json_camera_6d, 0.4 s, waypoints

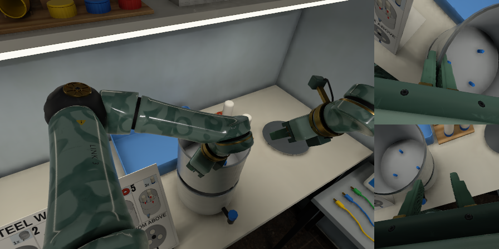R 250 22 570, -24 22 94, 92 -25 30, 44. L 17 114 619, -36 45 81, 52 -62 58, 5. Base. Camera 784, 3 -72 -69
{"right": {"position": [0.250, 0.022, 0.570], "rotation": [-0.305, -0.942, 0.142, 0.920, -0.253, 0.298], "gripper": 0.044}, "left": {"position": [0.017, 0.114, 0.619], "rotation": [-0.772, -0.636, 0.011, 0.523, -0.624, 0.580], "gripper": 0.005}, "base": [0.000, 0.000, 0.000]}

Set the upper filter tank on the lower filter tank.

{"right": {"position": [0.250, 0.022, 0.569], "rotation": [-0.305, -0.942, 0.142, 0.920, -0.254, 0.297], "gripper": 0.044}, "left": {"position": [0.016, 0.132, 0.633], "rotation": [-0.787, -0.616, -0.009, 0.509, -0.659, 0.554], "gripper": 0.000}, "base": [0.000, 0.000, 0.000]}
